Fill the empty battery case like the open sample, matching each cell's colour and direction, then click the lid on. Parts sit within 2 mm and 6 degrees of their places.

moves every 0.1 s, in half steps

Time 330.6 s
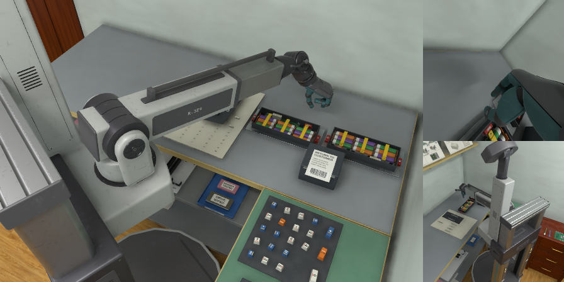C547 R592735513501600499600499500010t515527622i515568623m507536587r492531578l482532571e544681495

R464498486503434500500
R457498485501434501500
R447500484501436501500
R441502482503436503500
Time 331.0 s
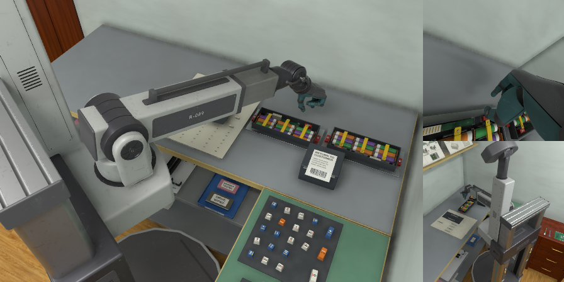C547 R581735510502600500586499551010t515527622i515568623m507536587r492531578l482532571e539681481

R432502476502436504500
R429504474500438503500
R434506475500444503500
R444508476502454504500
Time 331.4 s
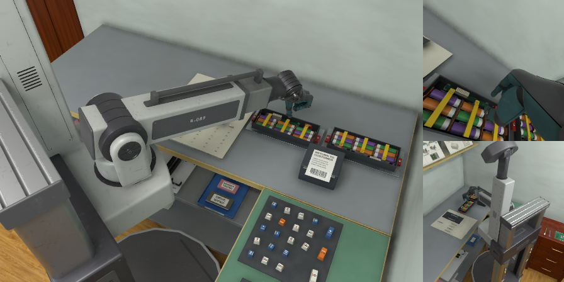C547 R567735505501600500558500582010t515527622i515568623m507536587r492531578l482532571e533681469

R458508481502468504500
R471506487500478503500
R486502495
R496500499501496501500
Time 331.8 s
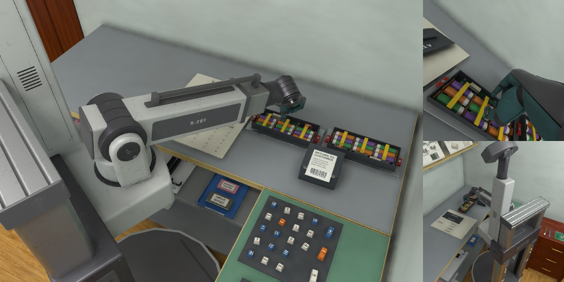C547 R562736503500600500546500589010t515527622i515568623m507536587r492531578l482532571e531682464

hold
hold
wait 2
R501502499
R501504499499500501500
